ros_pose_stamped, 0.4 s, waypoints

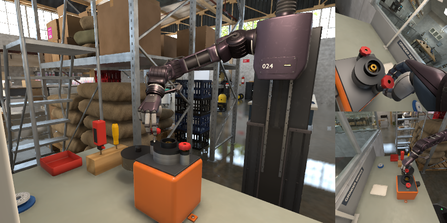R 492 -278 243, 0 0 -100, 92 39 0, 22, tips 12 21 104, 22 58 106, 5 55 105, -8 34 50, -18 33 45. Base. Camera 907 103 409, -77 -61 -18, -62 79 0
pose: {position: {x: 0.4921, y: -0.2779, z: 0.2432}, orientation: {x: -0.550, y: -0.835, z: -0.002, w: 0.001}}
gripper: {position: 0.0224}
thumb: {thumb_x: 0.0116, thumb_y: 0.0212, thumb_z: 0.1041}
index: {index_x: 0.0223, index_y: 0.0577, index_z: 0.1056}
middle: {middle_x: 0.0048, middle_y: 0.0548, middle_z: 0.1047}
ring: {ring_x: -0.0082, ring_y: 0.0335, ring_z: 0.0497}
little: {little_x: -0.0177, little_y: 0.0329, little_z: 0.0447}
base: {forward: 0.0000, left: 0.0000, turn_left: 0.000}

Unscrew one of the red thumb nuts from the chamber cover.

pose: {position: {x: 0.4923, y: -0.2791, z: 0.2464}, orientation: {x: -0.552, y: -0.834, z: -0.002, w: 0.002}}
gripper: {position: 0.0079}
thumb: {thumb_x: 0.0162, thumb_y: 0.0523, thumb_z: 0.0912}
index: {index_x: 0.0179, index_y: 0.0387, index_z: 0.0988}
middle: {middle_x: 0.0043, middle_y: 0.0417, middle_z: 0.0989}
ring: {ring_x: -0.0082, ring_y: 0.0341, ring_z: 0.0482}
little: {little_x: -0.0177, little_y: 0.0339, little_z: 0.0434}
base: {forward: 0.0001, left: -0.0002, turn_left: 0.000}
